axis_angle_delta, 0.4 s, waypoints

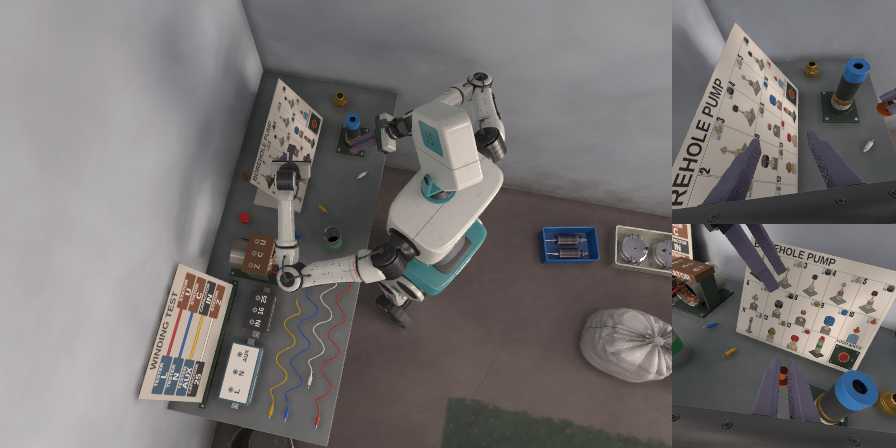R 431 -43 202, 54 54 -64, 70 -71 0, 11. L 549 130 234, 40 -49 -78, -77 -63 0, 70. Base. Camera -99 541 1912, 22 -18 -96, -75 -66 -4

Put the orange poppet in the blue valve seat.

right position: 5.1 -5.4 3.5; rotation: -0.02 0.00 -1.00 15.5; gripper: 0.9
left position: 0.0 0.0 0.0; rotation: -0.12 0.68 0.72 0.6
base: -0.1 0.0 0.0
